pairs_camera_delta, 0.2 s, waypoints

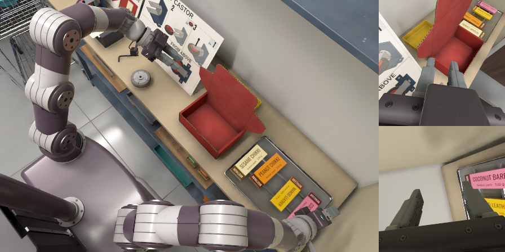R 417 281 850, 75 0 66, -51 63 58, 68. L -44 -227 975, 75 49 45, -32 86 -39, 26. Base. Camera 1073, 5 -40 -92

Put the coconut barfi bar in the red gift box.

R: position x=+9 y=-5 z=+13 rotation rx=-15.4 ry=-2.0 rz=-20.7 | L: position x=+0 y=+0 z=+0 | base forward=+0 left=+0 turn_left=+0.0
